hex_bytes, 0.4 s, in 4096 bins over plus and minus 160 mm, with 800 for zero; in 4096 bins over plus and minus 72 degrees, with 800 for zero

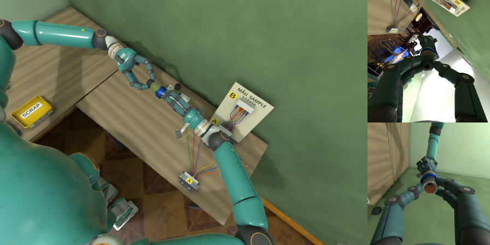R 11 552 338, -76 -7 64, -9 -97 -21, 19, tips 0 -17 145, 12 19 146, -12 18 146. L -54 541 395, 76 8 -65, 48 -73 48, 19, tips 0 17 144, 12 -19 146, -12 -19 146. Camera 794, 11 91 40, 99 -12 0

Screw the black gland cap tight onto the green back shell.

81E8047FF80E803CC6F6D8008008008008008008008008007ED8048077EE806C91F7080080080080080080080080D7F2
